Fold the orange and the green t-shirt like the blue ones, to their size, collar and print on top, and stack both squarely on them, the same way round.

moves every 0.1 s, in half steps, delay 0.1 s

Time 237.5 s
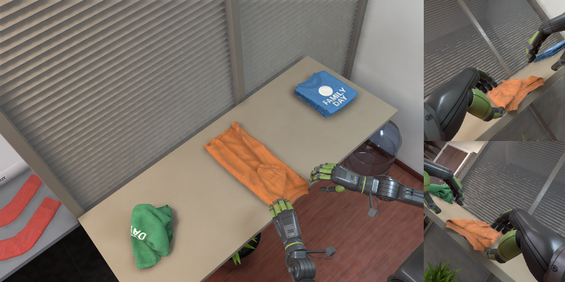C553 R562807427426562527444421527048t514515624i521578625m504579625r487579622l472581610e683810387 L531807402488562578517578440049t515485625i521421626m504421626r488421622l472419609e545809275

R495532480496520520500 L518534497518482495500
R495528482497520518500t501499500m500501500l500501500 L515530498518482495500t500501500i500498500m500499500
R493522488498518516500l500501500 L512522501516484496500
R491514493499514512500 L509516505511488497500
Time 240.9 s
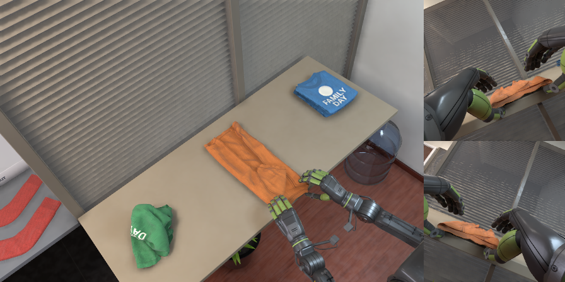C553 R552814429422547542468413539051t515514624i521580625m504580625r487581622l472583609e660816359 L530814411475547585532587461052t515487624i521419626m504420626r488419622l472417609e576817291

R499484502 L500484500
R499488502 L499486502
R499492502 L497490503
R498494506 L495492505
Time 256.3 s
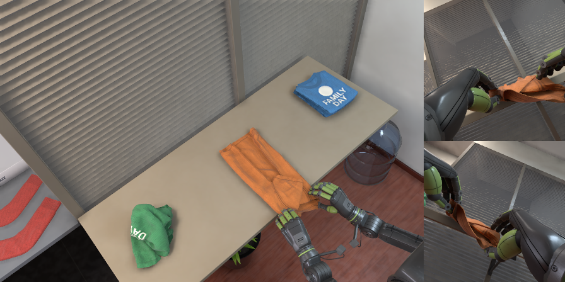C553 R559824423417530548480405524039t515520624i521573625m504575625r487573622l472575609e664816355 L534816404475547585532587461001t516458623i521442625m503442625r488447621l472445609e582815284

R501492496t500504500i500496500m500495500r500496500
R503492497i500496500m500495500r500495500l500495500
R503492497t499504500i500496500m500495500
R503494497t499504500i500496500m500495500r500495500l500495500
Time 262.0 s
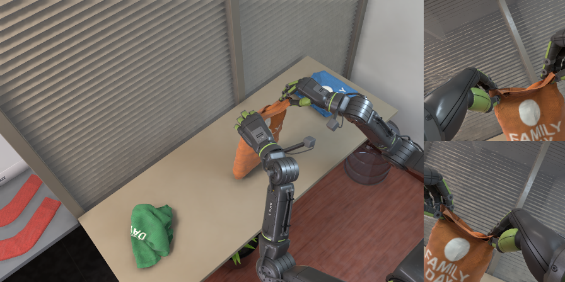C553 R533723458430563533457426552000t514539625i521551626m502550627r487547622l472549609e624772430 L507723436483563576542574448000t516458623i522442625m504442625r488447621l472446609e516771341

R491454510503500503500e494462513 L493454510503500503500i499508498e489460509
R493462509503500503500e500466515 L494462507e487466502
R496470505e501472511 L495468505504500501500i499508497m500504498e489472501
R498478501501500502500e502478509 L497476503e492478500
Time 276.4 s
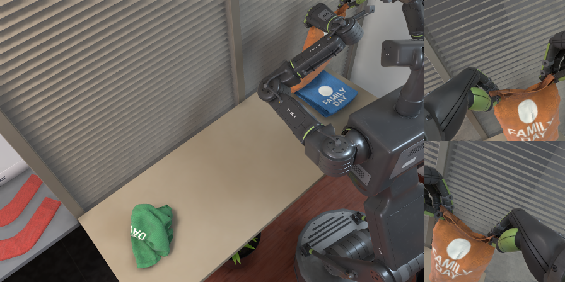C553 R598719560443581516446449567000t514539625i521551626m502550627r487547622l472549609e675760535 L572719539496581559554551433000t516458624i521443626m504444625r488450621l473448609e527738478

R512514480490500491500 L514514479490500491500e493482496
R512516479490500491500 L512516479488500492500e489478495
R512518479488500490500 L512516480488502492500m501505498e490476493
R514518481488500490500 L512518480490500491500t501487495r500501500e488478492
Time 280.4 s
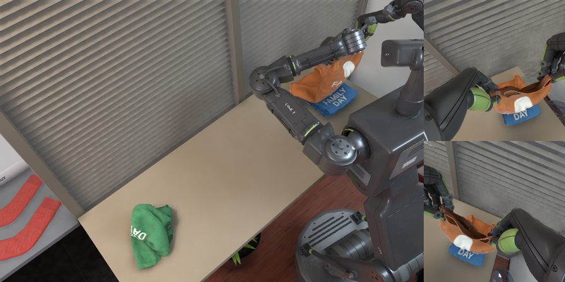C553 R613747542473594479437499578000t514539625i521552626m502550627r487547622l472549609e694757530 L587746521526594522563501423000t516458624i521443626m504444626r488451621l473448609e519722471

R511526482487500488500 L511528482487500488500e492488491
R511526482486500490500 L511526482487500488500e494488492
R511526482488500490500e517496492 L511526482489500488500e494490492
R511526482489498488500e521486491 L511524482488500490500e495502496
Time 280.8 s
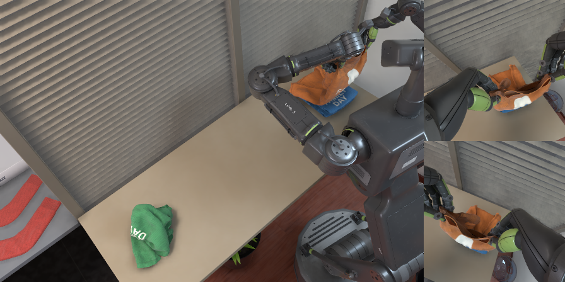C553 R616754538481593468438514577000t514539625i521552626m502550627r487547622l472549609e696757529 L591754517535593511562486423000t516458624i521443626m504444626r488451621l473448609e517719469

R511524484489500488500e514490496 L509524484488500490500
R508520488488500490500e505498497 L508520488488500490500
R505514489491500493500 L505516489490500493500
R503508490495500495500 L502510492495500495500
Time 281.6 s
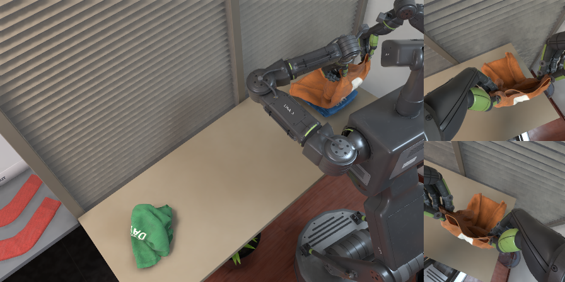C553 R619760534490590458439527575000t514539625i521552626m502550627r487547622l472549609e700755527 L593760513543590501561472426000t516458624i521443626m504444626r488451621l473448609e516723469

R499498498
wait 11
R502498494 L500498494
R502498492 L502498492
R505498489 L505498489
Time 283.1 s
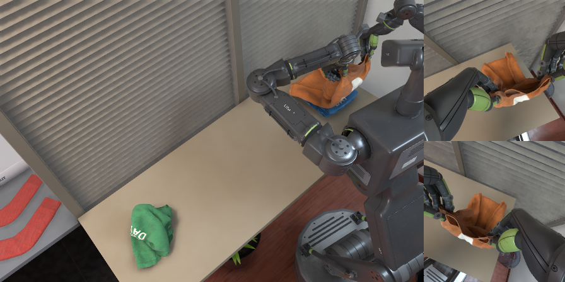C553 R619760534490590458439527575000t514539625i521552626m502550627r487547622l472549609e700755527 L593760513543590501561472426000t516458624i521443626m504444626r488451621l473448609e516723469

R508498486 L510498486502500501500
R514498481 L514498481
R515498477502500501500 L515498477502500501500
R515498477 L515498475
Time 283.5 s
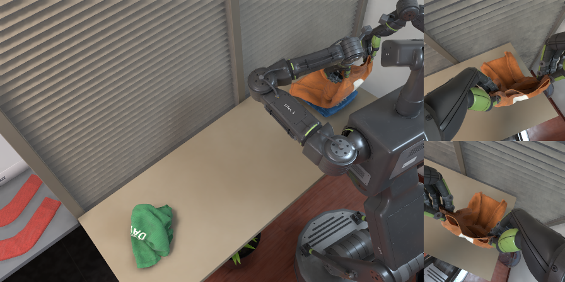C553 R621760532490590459439527575000t514539625i521552626m502550627r487547622l472549609e703755526 L595760511543590502561473426000t516458624i521443626m504444626r488451621l473448609e518722470

R515498475 L515498475
R515498475502500501500 L515500477502502501500
R515498477 L515500477
R517498478 L517498476501500502500e511482505
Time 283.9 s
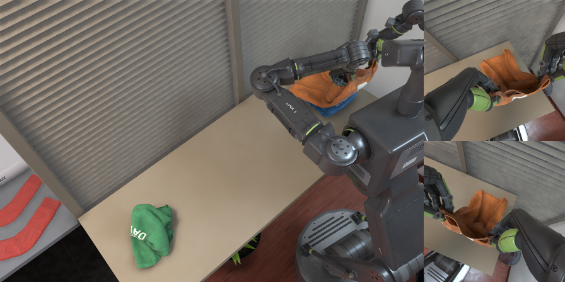C553 R625760527489591460439526575000t514539625i521552626m502550627r487547622l472549609e708753522 L599760506542591503561474425000t516458624i521443626m504444626r488451621l473448609e520721471

R515498477499500502500 L517498478e513472504
R514498479 L514498481e511472499
R511498482 L511498482e508478500
R505498489 L506498487e506486500
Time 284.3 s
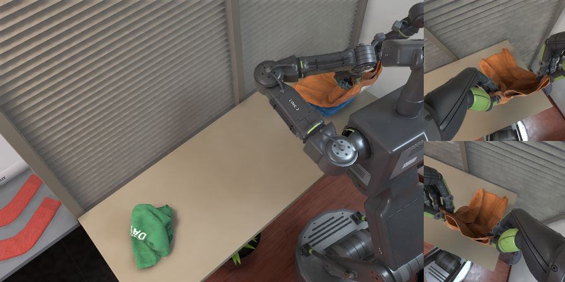C553 R628761524488591460439525575000t514539625i521552626m502550627r487547622l472549609e714751518 L602761503541591504561475425000t516458624i521443626m504444626r488451621l473448609e522717472

R502498492 L502498492
R501498496502500501500
L499498496
hold
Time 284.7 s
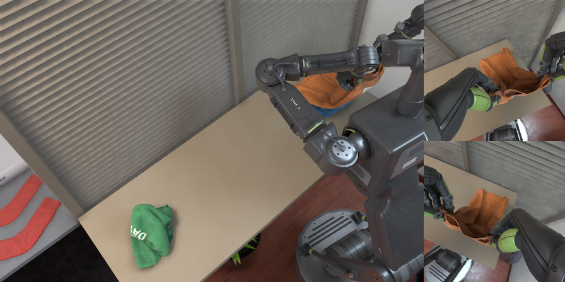C553 R629761522488591461439524575000t514539625i521552626m502550627r487547622l472549609e716750516 L603761501541591503561475425000t516458624i521443626m504444626r488451621l473448609e523715472

L501498496502500501500
hold
hold
hold
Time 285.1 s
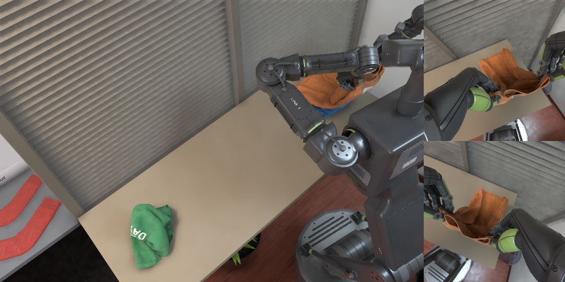C553 R629761522488591461439524575000t514539625i521552626m502550627r487547622l472549609e716749516 L604761501541591504561476425000t516458624i521443626m504444626r488451621l473448609e523715472

hold
R500496494
R500494494 L499496496
R502492492499500498500 L500496494499500498500
R503490490 L500496494
R503490488499500498500 L500496494498500499500
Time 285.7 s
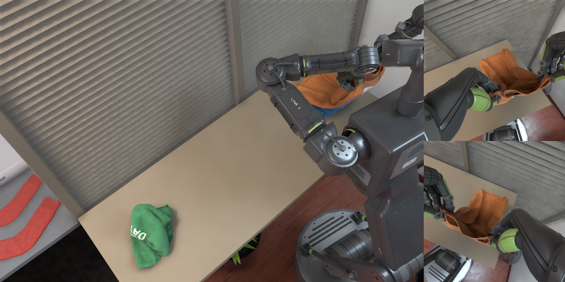C553 R630760521488591461439525575000t514539625i521552626m502550627r487547622l472549609e716749516 L604760501541591504561475425000t516458624i521443626m504444626r488451621l473448609e523715472

R506490487 L500496492498500499500
R505490489498500499500 L500496492499500498500
R505490489496500499500 L500496494499500498500
R503492490 L499496496
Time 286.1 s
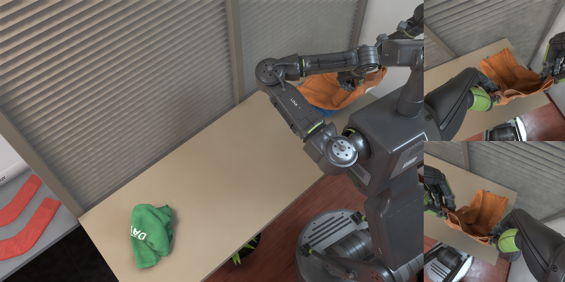C553 R631758519489591460439526575000t514539625i521552626m502550627r487547622l472549609e716748516 L604760500542591502561474425000t516458624i521443626m504444626r488451621l473448609e523715471

R500494494 L499496496
hold
hold
R498498499 L499500498
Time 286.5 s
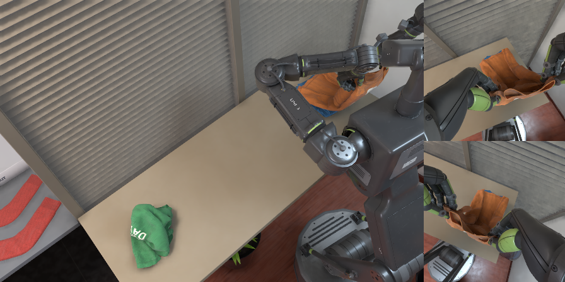C553 R631757518489590458439527575000t514539625i521552626m502550627r487547622l472549609e716748516 L604760499543590502561473425000t516458624i521443626m504444626r488451621l473448609e523715471

R496498501 L498500501498500499500
R490502505501500498500 L492500506
R487504511 L487502509
R483504516498500499500 L484504514
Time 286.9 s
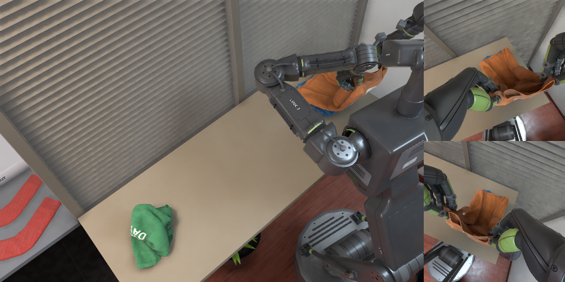C553 R630758520490590458439528575000t514539625i521552626m502550627r487547622l472549609e714749518 L603760501543590501561472426000t516458624i521443626m504444626r488451621l473448609e522715471

R482506520 L483504516501500498500
R480508519501500498500 L482504518
R479508521501500498500 L482502518498500499500
R479506521 L482502518498500499500
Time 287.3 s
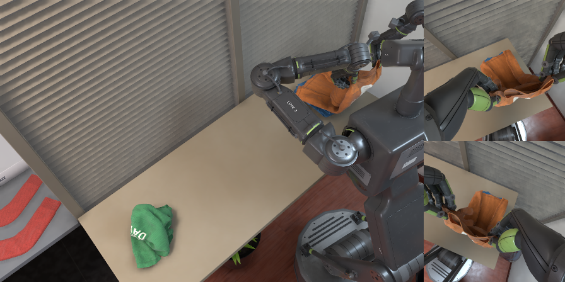C553 R626760525491590457440529574000t514539625i521552626m502550627r487547622l472549609e709752521 L600761505544590501560471426000t516458624i521443626m504444626r488451621l473448609e519718470

R479506521498500499500 L482504518
R480508519m503488494 L482504518
R480508519501500498500 L481504515501500498500
R483506516 L484502514
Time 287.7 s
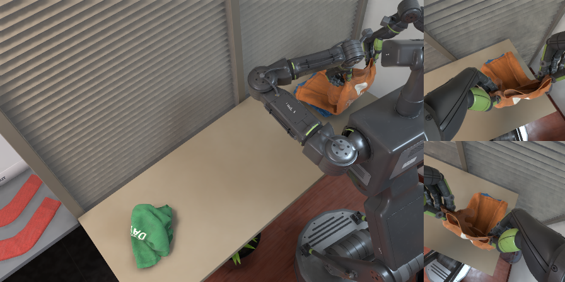C553 R622762530491590456440530574000t514539625i521551626m505551627r487547622l472549609e704755525 L596762509544590500560470426000t516458624i521443626m504444626r488451621l473448609e517720469

R486502513m499487493 L488502511498500499500
R491500508500500500500 L492500506
R495500503 L496500501
hold
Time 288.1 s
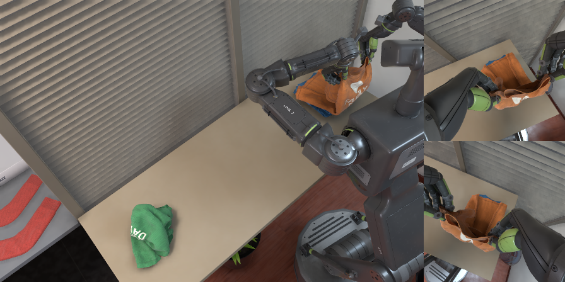C553 R620763533492590456440531574000t515539625i521552626m505551627r487547622l472549609e701756527 L594763512545589499560469426000t516458624i521443626m504444626r488451621l473448609e515722468

L499498498
hold
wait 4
R499498498
R498498499498500499500 L499498498
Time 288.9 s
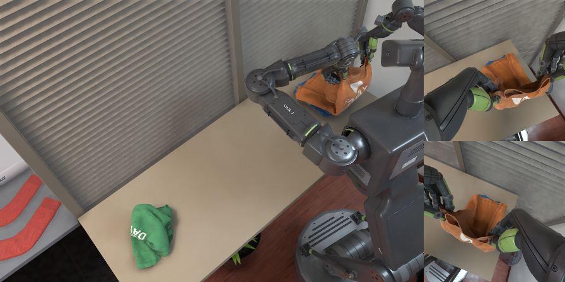C553 R620763533492590456440530574000t515539625i521552626m505551627r487547622l472549609e700756527 L594763512545589499560469426000t516458624i521443626m504444626r488451621l473448609e515722468

R496498501 L496498501499500498500
R492498506499500498500 L491498508
R488500511497500495500 L488500511497500497500
R485502516495500495500e480496511 L485502516495500496500
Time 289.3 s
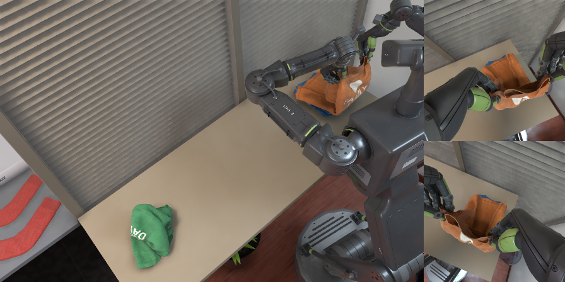C553 R619763535493589455440532573000t515539625i521552626m505551627r487547622l472549609e699756528 L593763514546589498559468426000t516458624i521443626m504444626r488451621l473448609e515722468

R482502520495500496500e482488512 L481502522495500495500
R480504526493500494500e475490514 L480504526493500494500
R477506529493500494500e466494517 L477508529493500494500
R474510532492500491500e464494517 L474510532491500493500
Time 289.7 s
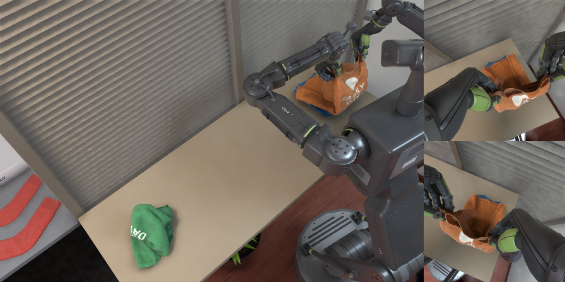C553 R615764540496587450441538571000t515539625i521552626m505551627r487547622l472549609e694755531 L589764519549587493558461428000t516458624i521443626m504444626r488451621l473448609e513725467

R474512534492500491500e464488517 L471512535492500491500
R473514536492502491500e462490516 L473516536492500491500
R473518538492502491500 L473520536490500493500
R475522537490500491500 L473522536490500493500
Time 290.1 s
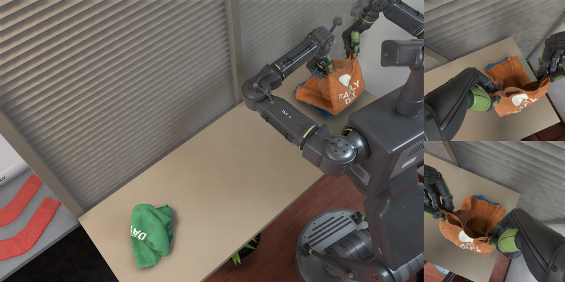C553 R610767547501584445444546569000t515539625i521552626m505551627r487547622l472549609e686753534 L584767526554583488556454431000t516458624i521443626m504444626r488451621l473448609e512729467

R476526535490500493500e459494511 L473524536492498491500
R475528530491500493500e466486511 L476528533492498491500
R475528528494500492500 L475530528491500493500
R476530526494500492500 L476532524491500493500
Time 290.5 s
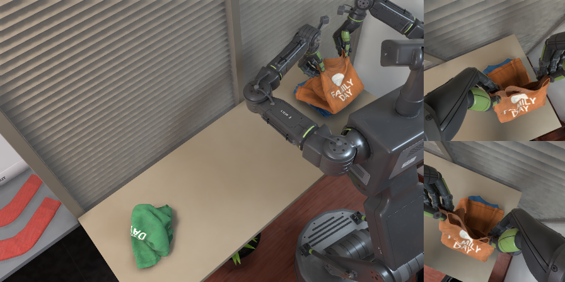C553 R604773556506578438447555564000t515539625i521552626m505551627r487547622l472549609e678752537 L579774536559578481553445435000t516458624i521443626m504444626r488451621l473448609e514734469

R476532524491500493500 L474532524491500493500
R475534522491500493500 L475534522493500494500
R478536519494500492500 L477536521494500492500
R480538517496500493500 L480538517493500494500
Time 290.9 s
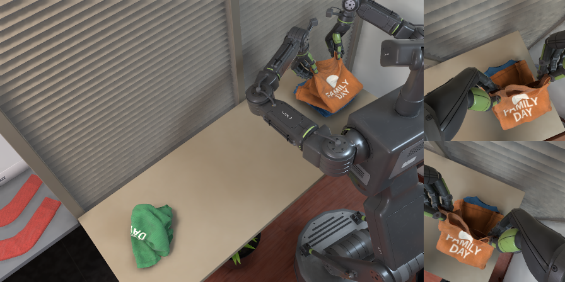C553 R600781562510573433450562560000t515539625i521552626m505551627r487547622l472549609e668752538 L574781541563574476549438439000t516458624i521443626m504444626r488451621l473448609e516739470

R482538513493500494500 L482538513493498494500
R482538512493502496500 L483540510493498494500
R483540510495502495500 L483540510495500496500
R486540506497500495500 L483538508495500496500
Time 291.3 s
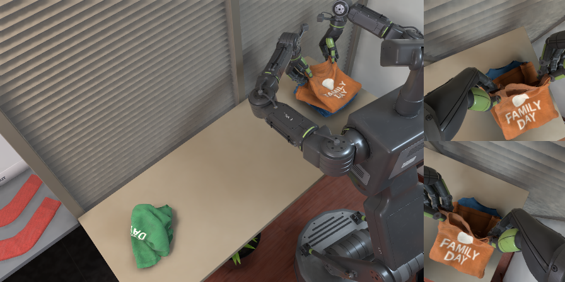C553 R596788566513570429453567557000t515539625i521552626m505551627r487547622l472549609e660754539 L571789544567570473547433442000t516458624i521443626m504444626r488451621l473448609e518745472

R487536502497500497500 L484538504495500496500e513514506
R487532501497500497500 L487534501497500497500
R490528499497500497500 L490528499499500498500
R492522498499500498500 L492522498499500498500
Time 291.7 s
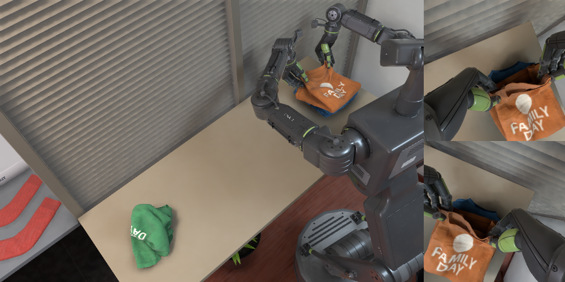C553 R593797567515567427455570555000t515539625i521552626m505551627r487547622l472549609e653756538 L567797546568567470545430445000t516458624i521443626m504444625r488451621l473448609e520748473

R494516498 L494516498498500499500
R497510497501500498500 L497510497
R499506496 L499506496
R499500496
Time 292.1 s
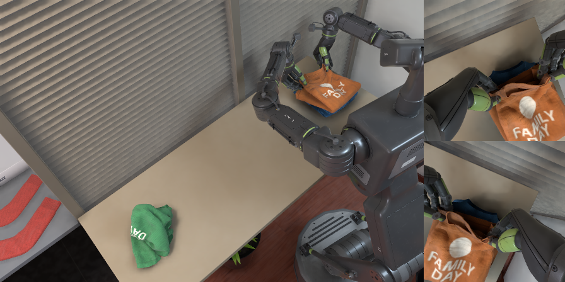C553 R592802568516566426456572554000t515539625i521552626m505551627r487547622l472549609e650757537 L566802547569566469544428446000t516458624i521443626m504444625r488451621l473448609e521750473

R499498496500500500500 L499498498
hold
L499498498501500498500
hold
L499498496
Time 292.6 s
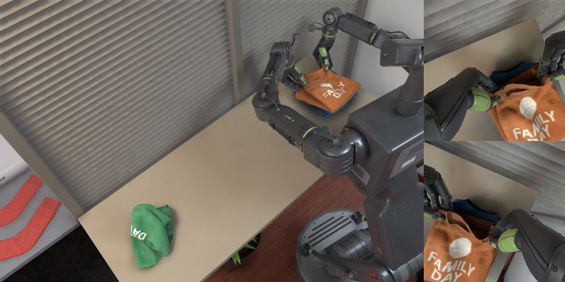C553 R592802568516566426456572554000t515539625i521552626m505551627r487547622l472549609e650757537 L566802547569566469544428446000t516458624i521443626m504444625r488451621l473448609e521751473

hold
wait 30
R499498498 L499498498498500499500
R498498499498500499500
R498498501 L498498499
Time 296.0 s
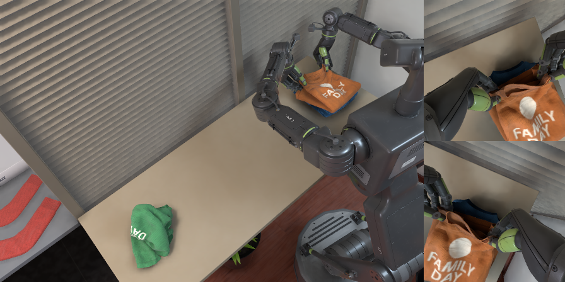C553 R592802568516566426456572554000t515539625i521552626m505551627r487547622l472549609e650757537 L566802547569565469543428446000t516458624i521443626m504444625r488451621l473448609e521751473

R498498501499500498500 L496498501499500498500
R498498501499500498500 L494498500497500497500
R496498501499500498500 L494500500
R496498499499500498500t503525490i499485494m499491495r500502500l500502500 L496500499498500499500t500491497i500508498m500503499r500498500l500498500
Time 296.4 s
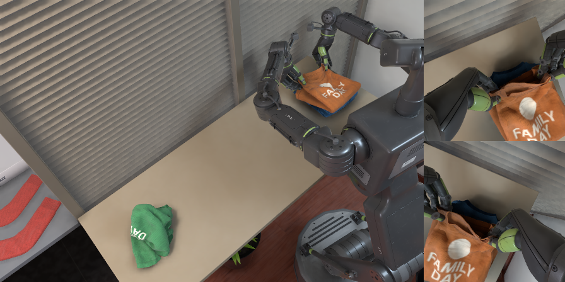C553 R591802569517564425457573553000t515539625i521552626m505551627r487547622l472549609e646756537 L565802547570564468542426447000t516458624i521443626m504444625r488451621l473448609e523751474

R499498498t501511496i500496498m499499497r500506500l500505500 L499498498t500500499i500502499m500499499r500493500l500495500
Rt500497499i499504499m500509500r500508499l499513501 L499496498t499506500i500499500m500497500r500493500l500494500
R501496496t500495499i497507499m501509499r500507500l500510500 Lt499506500i500498499r500493500l500494500
Rt501494500i498507499m501506498r500507500l500505499 Lt499506500m500498500l500495500
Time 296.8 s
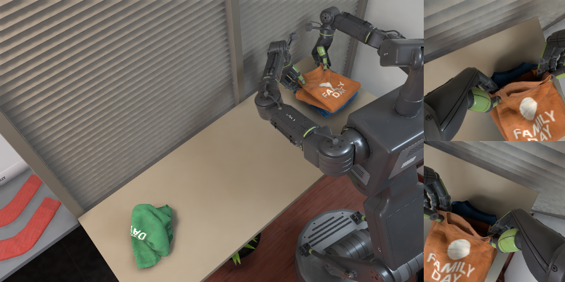C553 R591802570517563424458574552000t514539624i523554626m504554626r487552621l472555610e644755537 L565802548570563467542426448003t516461624i521443626m504443625r488445621l473444609e524751474

Rm500503498l501501499 Lt500502500
Rt500499500i500501500m500502499 Ll500498500
Rt500498500i500502500m500505500r500504500l500503500 Lt500502500i500497500m500498500r500497500l500497500
R499496496i500501500r500503500 Ll500497500
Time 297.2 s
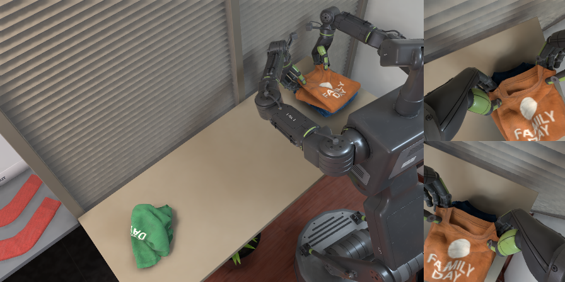C553 R591802570517563425458574552011t515534624i521560625m504560624r487559621l473561609e644755537 L565802548570563467542426448010t515466624i521441625m504441625r488441621l473439609e524751474

Rt500496500i500504500m500507500r500505500l500505500 L501496498t500504500i500495500m500496500r500495500l500495500
R499494496m500506501 L501494498
Rt500496500i500504500m500507501r500504500l500504500 L499494496t500504500i500496500m500495500r500495500l500496500
R501496496m500506501 L499494496t500503500m500497500
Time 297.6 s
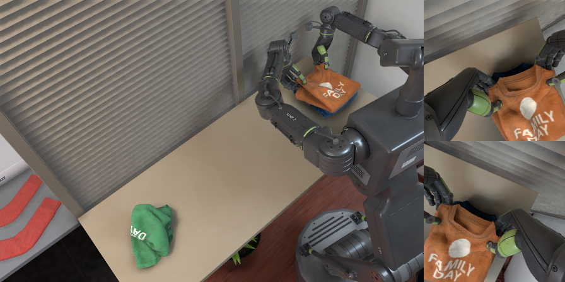C553 R591801570517563425458574552019t515530624i521564625m504565624r487564621l472566609e644754537 L565801548570563467542426448018t515469624i521436625m504437625r488436621l472434609e524751475

R501496498t500498500i500502500m500505501r500502500l500502500 L497496497t500503500m500498500l500498500
R503496503 L493496496m500499500
R505496505t500498500i500501500m499503501r500501500l500501500 L488496492i500499500m500499500l500499500
R507496512t500499500m499501501r500501500 L482494491
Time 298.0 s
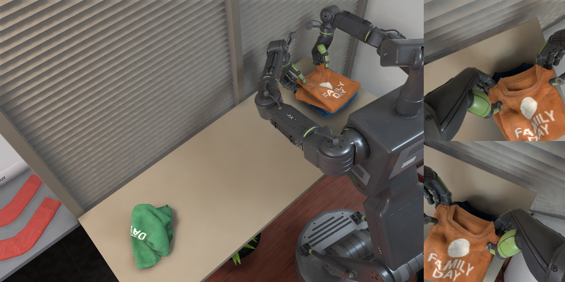C553 R591801571517563425458574552025t515528624i521566625m504570625r487566621l472568609e643754537 L564801548570563467542426448024t515473624i521434625m504434625r488433621l472431609e524750474

R510496515t500499500i500501500r500501500l500501500 L478496490t500501500i500499500m500499500r500499500l500499500
R512494516m500497500r500501500 L476496489
R514494516 L476494489
R516492517504500501500 L477492487504500501500
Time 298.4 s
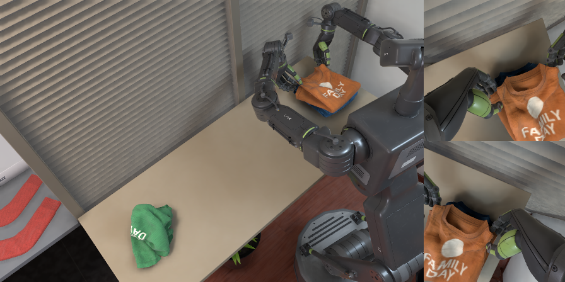C553 R593801575517563424458574552026t515527624i521567625m504569625r487567621l472569609e639751536 L559801547570563467542426448026t515473624i521433625m504433625r488432621l472431609e521750473

R516490515507500504500 L475492487507500504500
R519490514509500507500 L475490485509500507500
R519488514509500507500 L478488483509500507500
R516486511507500506500 L482486484507500506500
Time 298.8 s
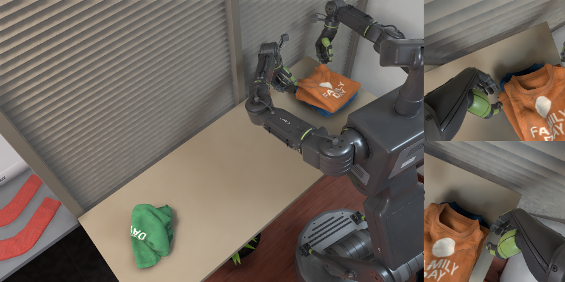C553 R597799580515567427455570556025t515527624i521567625m504568625r487568621l472569609e640749537 L554799544568567470545430444026t515473624i521433625m504433625r488432621l472431609e516750469

R512484508507500506500 L485486487507500506500e483486487
R510482503508500509500 L491482489509500507500
R511478497508500509500 L495476490509500507500
R512472493509500507500 L499472487509500507500
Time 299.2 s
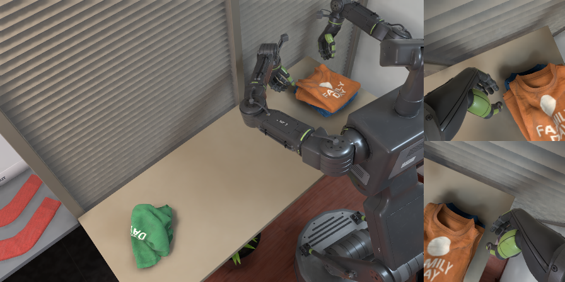C553 R599796582512572431452564559025t515527624i521567625m504568625r487568621l472569609e646749538 L551796542565572474548435441026t515473624i521433625m504433625r488432621l472431609e510747465

R511468491509500507500e542496506 L502468486509500507500
R509468490509500507500 L501466488509500507500
R509468490507500506500 L503468488507500506500
R507474491505500505500 L503476490505500505500
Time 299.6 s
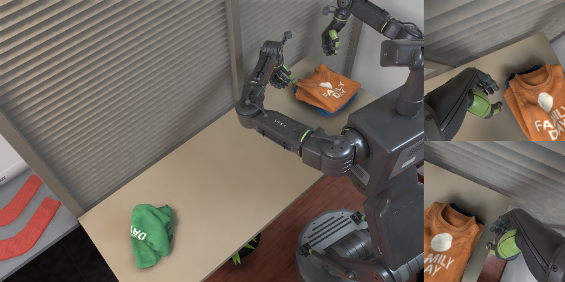C553 R601791582509576436449559563025t515527624i521567625m504568625r487568621l472569609e657750539 L551791541562576479551441437026t515473624i521433625m504433625r488432621l472431609e507745462

R504484493503500503500 L502484492503500503500
R501492496
hold
hold
